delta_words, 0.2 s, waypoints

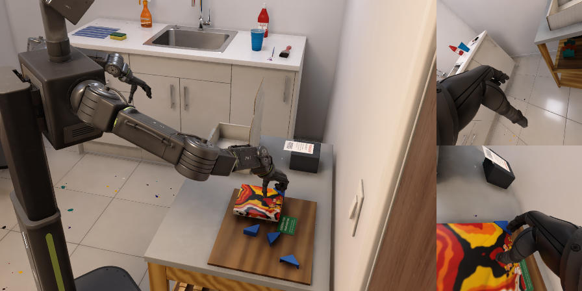R 207 872 1159, 0 100 0, 86 0 51, 55, tips 12 7 104, 19 74 106, 6 75 106, -8 34 55, -18 33 50. L -331 791 1716, 0 100 0, -80 0 -60, 81, tips 13 10 103, 18 -89 104, 3 -90 105, -11 -90 102, -24 -88 86. Base. Camera 1763, 1 51 86, 100 -2 0

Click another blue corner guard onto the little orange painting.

R left 6 up 9 near 64 cw 4 close 1t500500500i501499499m499498499r500500500l500500500 L left 1 up 1 near 1 tipaway 0 B500500500
